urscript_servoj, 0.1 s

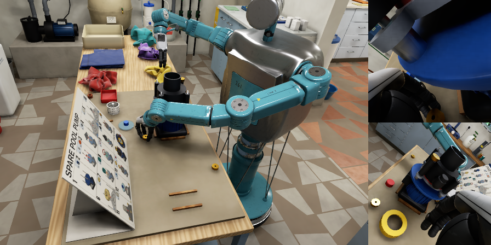R joints 135 104 -105 121 116 -82 -39, 346 -389 214, 0 0 -100, 51 86 0, 31, tips 15 23 125, 24 70 126, 6 70 125. L joints 83 -8 -80 39 93 -55 -42, 579 -118 28, 0 0 -100, -17 99 0, 19, tips 14 -29 124, 24 -62 126, 6 -63 125. Torso joints 245. Base. Camera 954 649 735, -48 -65 -59, -83 55 7
servoj([2.3590, 1.8210, -1.8272, 2.1077, 2.0325, -1.4283, -0.6784]) # right
rq_move(172) # right
set_thumb([0.015, 0.023, 0.125]) # right
set_index([0.024, 0.070, 0.126]) # right
set_middle([0.006, 0.070, 0.125]) # right
servoj([1.4495, -0.1413, -1.3941, 0.6865, 1.6264, -0.9545, -0.7306]) # left
rq_move(205) # left
set_thumb([0.014, -0.029, 0.124]) # left
set_index([0.024, -0.062, 0.126]) # left
set_middle([0.006, -0.063, 0.125]) # left
set_torso([0.245])
set_base([0.000, 0.000, 0.0000])

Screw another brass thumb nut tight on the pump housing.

set_thumb([0.015, 0.024, 0.125]) # right
set_index([0.023, 0.069, 0.125]) # right
servoj([1.4497, -0.1417, -1.3939, 0.6855, 1.6266, -0.9547, -0.7312]) # left
rq_move(244) # left
set_thumb([0.016, -0.043, 0.120]) # left
set_index([0.023, -0.055, 0.123]) # left
set_middle([0.007, -0.058, 0.123]) # left
set_base([0.000, 0.000, -0.0002])
